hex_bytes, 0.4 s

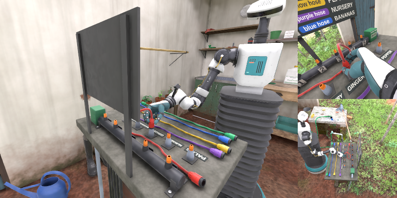R 25 284 577, -19 57 -80, -98 -11 16, 19, tips 18 35 123, 24 68 126, 5 69 125, -10 43 56, -22 42 51. Base. Camera 358, 1 29 96, 100 -2 0

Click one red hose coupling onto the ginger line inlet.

7F0802804800800800A1E7DB70A8318018948048068A08128027E38218027E781B800800800
